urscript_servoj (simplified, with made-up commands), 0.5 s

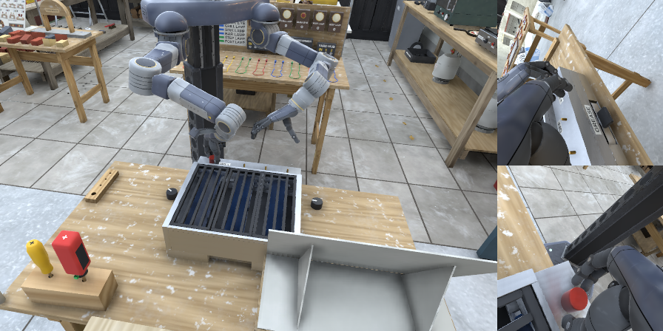R joints 34 89 -103 63 116 -108 -145, 457 -240 122, 0 0 -100, -100 10 0, 38, tips 15 20 124, 24 73 126, 7 73 126, -10 40 66, -21 39 59. L joints 20 77 -77 68 109 -76 -95, 514 -22 159, 26 -22 -94, 65 76 0, 96, tips 15 31 112, 21 -124 112, 4 -125 114, -12 -125 109, -29 -120 89. Torso joints 576. Base. Camera 1248 -620 761, -66 44 -61, 53 85 4
right: servoj([0.5881, 1.5563, -1.8022, 1.0920, 2.0243, -1.8931, -2.5279])
right: rq_move(155)
right: set_thumb([0.015, 0.020, 0.124])
right: set_index([0.024, 0.073, 0.126])
right: set_middle([0.007, 0.073, 0.126])
right: set_ring([-0.010, 0.040, 0.066])
right: set_little([-0.021, 0.039, 0.059])
left: servoj([0.3474, 1.3367, -1.3524, 1.1837, 1.9053, -1.3258, -1.6494])
left: rq_move(0)
left: set_thumb([0.015, 0.031, 0.112])
left: set_index([0.021, -0.124, 0.112])
left: set_middle([0.004, -0.125, 0.114])
left: set_ring([-0.012, -0.125, 0.109])
left: set_little([-0.029, -0.120, 0.089])
set_torso([0.576])
set_base([0.000, 0.000, 0.0000])

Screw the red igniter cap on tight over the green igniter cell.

right: servoj([0.5988, 1.5096, -1.7187, 1.0936, 1.9513, -1.9408, -2.5041])
right: rq_move(185)
right: set_thumb([0.015, 0.025, 0.124])
right: set_index([0.024, 0.067, 0.126])
right: set_middle([0.007, 0.067, 0.126])
right: set_ring([-0.010, 0.041, 0.066])
right: set_little([-0.021, 0.039, 0.060])
left: servoj([0.3473, 1.3397, -1.3507, 1.1845, 1.9068, -1.3278, -1.6470])
left: set_thumb([0.014, 0.031, 0.112])
left: set_ring([-0.012, -0.125, 0.110])
set_torso([0.574])
set_base([0.000, 0.000, -0.0002])
